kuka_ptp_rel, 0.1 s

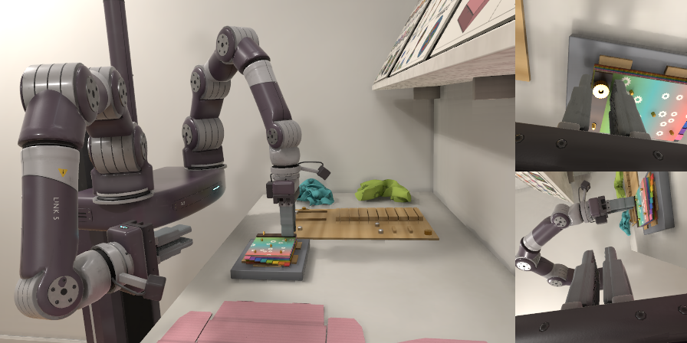R joints 64 45 35 80 -138 -106 -77, 291 -334 147, 26 97 2, 0 2 -100, 12. L joints -32 25 24 102 0 29 -140, 376 -6 62, 0 0 -100, 14 -99 0, 24. Torso joints 662. Base. Camera 658 -898 356, -36 92 -16, 93 36 -6

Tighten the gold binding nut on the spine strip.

L: PTP_REL {A1 -0.01, A2 0.22, A3 -0.09, A4 -0.38, A5 0.05, A6 0.42, A7 11.92}
